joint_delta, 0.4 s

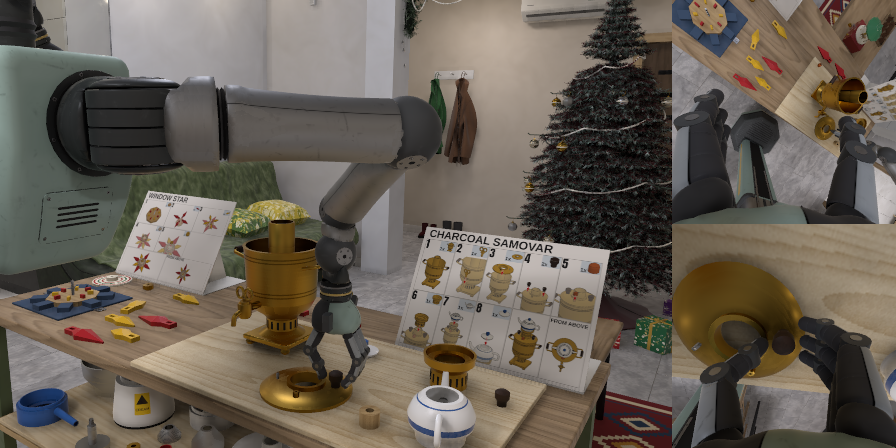R joints 92 42 -123 103 -60 -6 -136, 478 -255 56, 0 -2 -100, 26 -97 2, 36, tips 0 -28 145, 23 25 147, 0 26 147, -23 25 147. L joints 34 128 12 136 -69 42 -87, 357 346 530, 43 -6 -90, 52 -80 30, 126, tips 0 76 145, 23 -74 147, 0 -74 147, -23 -74 147. Torso joints 785. Base. Camera -381 -818 536, 82 54 -19, 55 -83 1

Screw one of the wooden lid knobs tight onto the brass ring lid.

R499499500501500499505489t500507500i500493500m500493500r500493500 B500500500
